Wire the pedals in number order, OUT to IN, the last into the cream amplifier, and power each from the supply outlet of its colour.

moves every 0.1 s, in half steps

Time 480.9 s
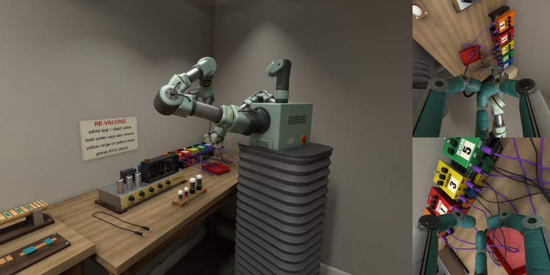C510 R512576636453582532568557454020t500482633i516509632m485509633e599496640 L497511542495582558412469537001t500507629i509497633m492498634e466499460

hold
hold
hold
hold
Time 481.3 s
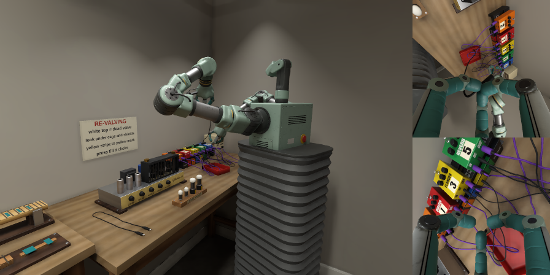C510 R512576636453582532568557454020t500482633i516509632m485509633e599496640 L497511542495582558412469537001t500507629i509497633m492498634e466499460

hold
hold
hold
hold
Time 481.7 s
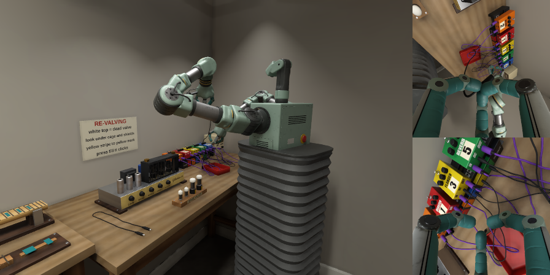C510 R512576636453582532568557454020t500482633i516509632m485509633e599496640 L497511542495582558412469537001t500507629i509497633m492498634e466499460

hold
hold
hold
hold
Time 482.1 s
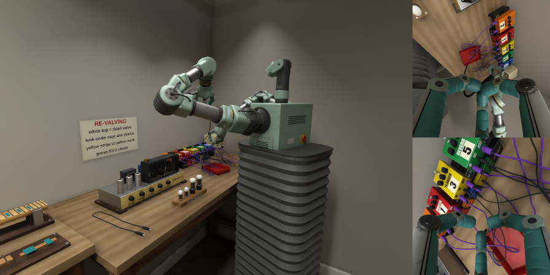C510 R512576636453582532568557454020t500482633i516509632m485509633e599496640 L497511542495582558412469537001t500507629i509497633m492498634e466499460

hold
hold
hold
hold
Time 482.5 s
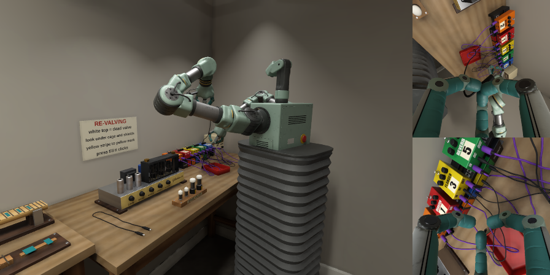C510 R512576636453582532568557454020t500482633i516509632m485509633e599496640 L497511542495582558412469537001t500507629i509497633m492498634e466499460

hold
hold
hold
hold
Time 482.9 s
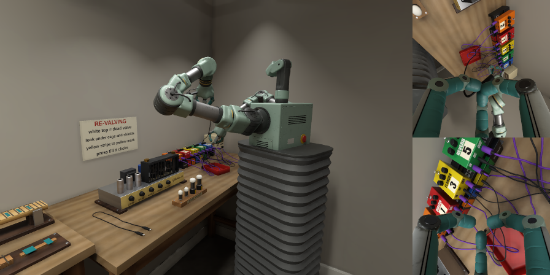C510 R512576636453582532568557454020t500482633i516509632m485509633e599496640 L497511542495582558412469537001t500507629i509497633m492498634e466499460

hold
hold
hold
hold
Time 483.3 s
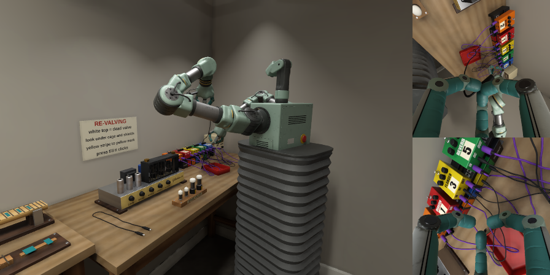C510 R512576636453582532568557454020t500482633i516509632m485509633e599496640 L497511542495582558412469537001t500507629i509497633m492498634e466499460

hold
hold
hold
hold
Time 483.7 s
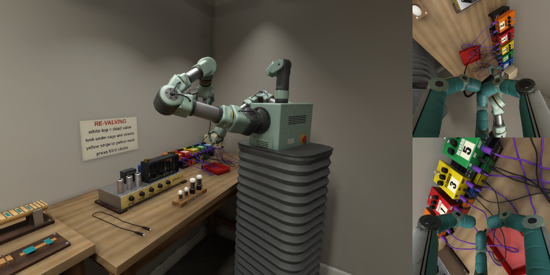C510 R512576636453582532568557454020t500482633i516509632m485509633e599496640 L497511542495582558412469537001t500507629i509497633m492498634e466499460

hold
hold
hold
hold
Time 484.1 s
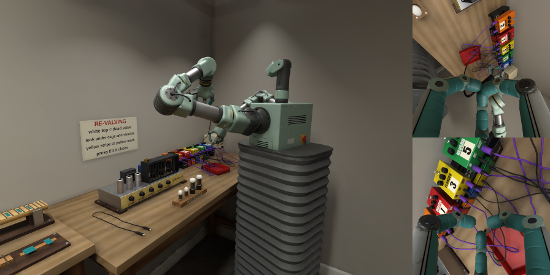C510 R512576636453582532568557454020t500482633i516509632m485509633e599496640 L497511542495582558412469537001t500507629i509497633m492498634e466499460

hold
B500501504
B500505516
B500511533
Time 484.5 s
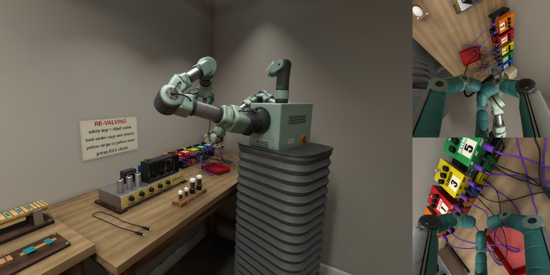C510 R510576634452582531569557455020t500482633i516509632m485509633e596496640 L497511540494582557412469535001t500507629i509497633m492498634e466499457

B499516549
B498520561
B498522567
B499522567
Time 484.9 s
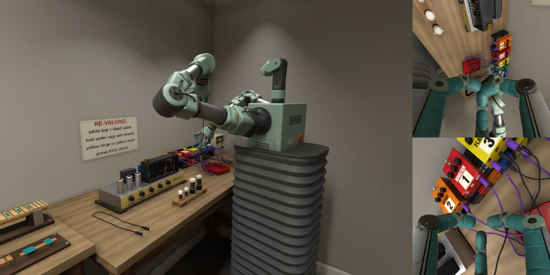C510 R485576612448582522575557467020t500482633i516509632m485509633e570496632 L489511517484582556407469520001t500507629i509497633m492498634e473499430

B499520561
B499517550
B499512535
B499505518
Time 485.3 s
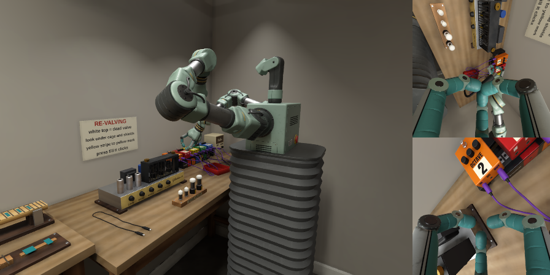C510 R467575589445582515579557479020t500482633i516509632m485509633e548496622 L485511495476581553405469505001t500507629i509497633m492498634e482499408

hold
hold
R504498502
hold
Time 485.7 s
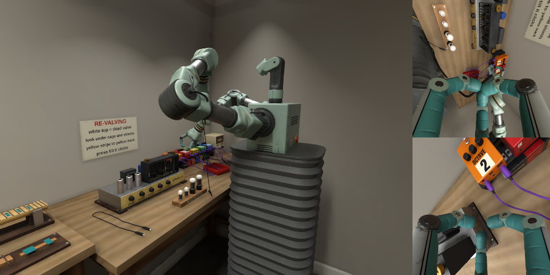C510 R467576589444582514579557479020t500482633i516509632m485509633e547496622 L486510496476582552405469505001t500507629i509497633m492498634e483499407

hold
hold
hold
hold
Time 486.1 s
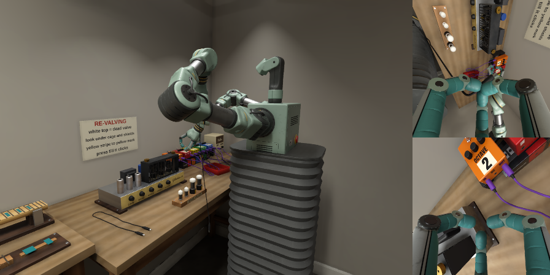C510 R466576587445582514580557480020t500482633i516509632m485509633e547496621 L485511494476581553405469505001t500507629i510497633m492498634e483499407

hold
hold
hold
hold
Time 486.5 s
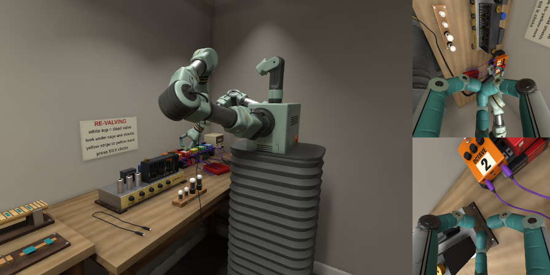C510 R467576588445582514579557480020t500482633i516509632m485509633e547496622 L485511495476582552405469505001t500507629i510497633m492498634e483499407

hold
hold
hold
hold
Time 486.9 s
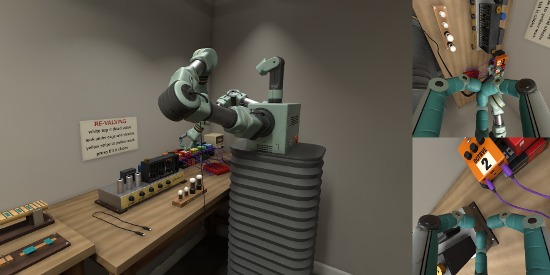C510 R467576588445582514580557480020t500482633i516509632m485509633e547496622 L485511495476582553405469505001t500507629i510497633m492498634e483499407

hold
hold
hold
hold
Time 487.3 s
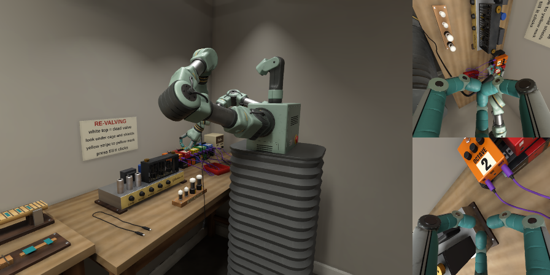C510 R467576588445582514580557480020t500482633i516509632m485509633e547496622 L485511495476582553405469505001t500507629i510497633m492498634e483499407

hold
hold
hold
hold
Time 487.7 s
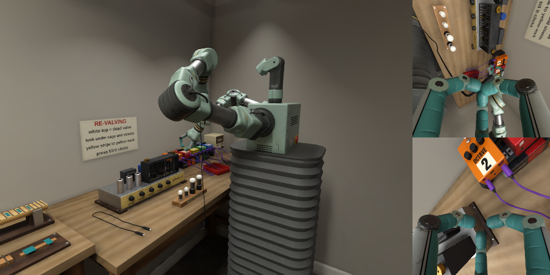C510 R467576588445582514580557480020t500482633i516509632m485509633e547496622 L485511495476582553405469505001t500507629i510497633m492498634e483499407

hold
hold
R508496504500504500500
R514496509500510500500
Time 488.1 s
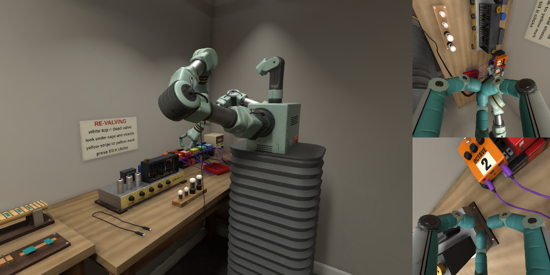C510 R467576588445582514579557479020t500482633i516509632m485509633e547495622 L485511495476582553405469505001t500507629i510497633m492498634e483499407

R525496516500518500500
R534496522500528500500 L505496504
R544494529500536500500 L506496511498500501500
R549492536500542500500 L510496523497502502500
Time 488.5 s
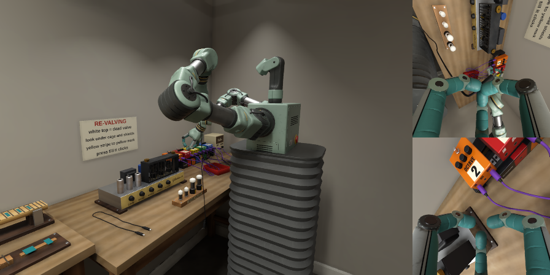C510 R471575591447582521576557469020t500482633i516509632m485509633e548493621 L485511495476582552405469505001t500507629i510497633m492498634e483499407

R554492539500546500500 L514494545493504508500
R556494541500550500500 L519492566490506510500
R557494542500550500500 L523488588488508514500
R557494542500550500500 L527488602486510515500
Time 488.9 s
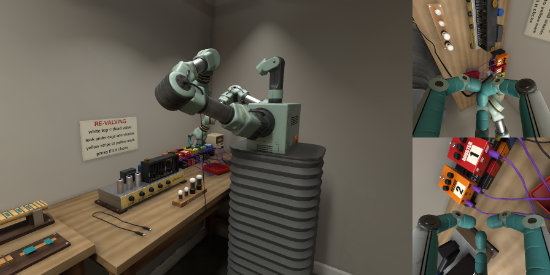C510 R480575598455582534565557450020t500482633i516509632m485509633e549489620 L487510504473583549407465509001t500507629i510497633m492498634e478490417

R557492542500550500500 L530486613485510516500
R557492540502550499500e501482492 L530486617486510518500
R557492540502550499500e504494499 L530486617486510518500
R558494541502548499500e508496504 L529488616487512520500
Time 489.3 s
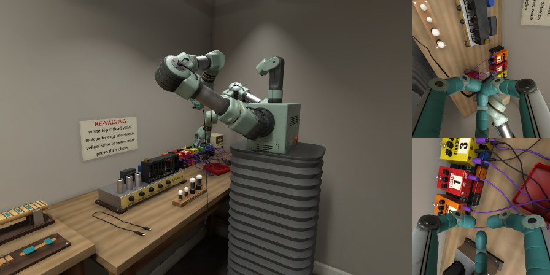C510 R489574605466582546549557434020t500482633i516509632m485509633e550485619 L491508522468584543411457518001t500507629i510497633m492498634e474476440

R564494545500544500500e519498516 L529488616487512520500
R573496548500538500500e532506533 L530488617487512520500
R588498554500528500500e553514550 L529488616487510520500
R600502560500520500500e576530571 L525490614487510520500
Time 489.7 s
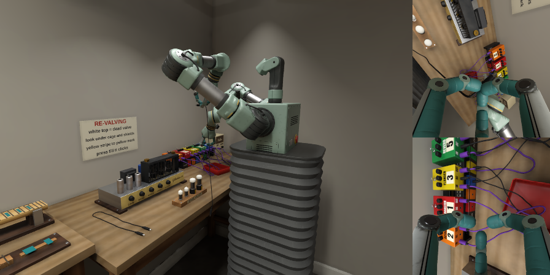C510 R500573613477582552533557425020t500482633i516509632m485509633e555485623 L495507541462584539418450527001t500507629i510497633m492498634e476466463

R612504566e598536581 L516492608490510520500
R620504570e623552590 L506496601490510520500
R623504570e638556587 L495498594492510519500
R622504569e649570578 L485502586492510519500
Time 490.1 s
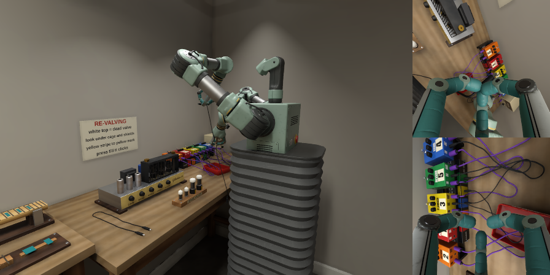C510 R519574625479582553529557423020t500482633i516509632m485509633e573491637 L496506559455582536425444535001t500507629i510497633m492498634e480463482

R612504563e646560561 L478502581493510518500
R598502554e632552543 L472502576495508516500
R576502541e601538524 L466502571495506514500
R553500528e575534516 L460502563496504511500
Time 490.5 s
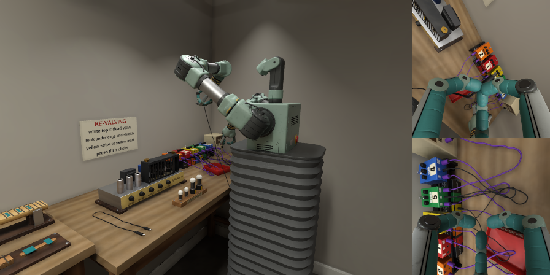C510 R535575635479582553529557423020t500482633i516509632m485509633e596500646 L491507572449579534432439541001t500507629i510497633m492498634e481467495

R529500516e544524509 L451502552
R514498505e521516504 L446502545
Re507508502 L441502542501502502500
L440500540
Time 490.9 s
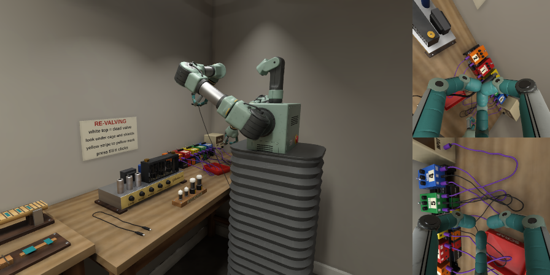C510 R539576637479582553529557423020t500482633i516509632m485509633e602503647 L483507581448578534434438543001t500507629i510497633m492498634e479473501

L440500537
L442500536
L447500532
L453502528501500502500
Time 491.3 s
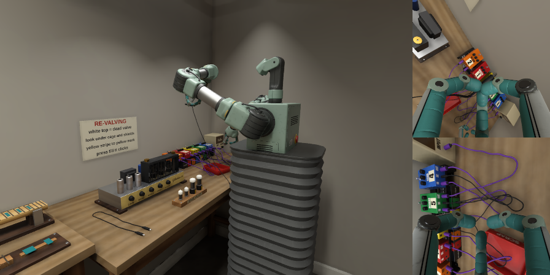C510 R539576637479582553529557423020t500482633i516509632m485509633e602503647 L473508588448578534435438543001t500507629i510497633m492498634e477479505

L463500520
L475498514
L486496505
hold
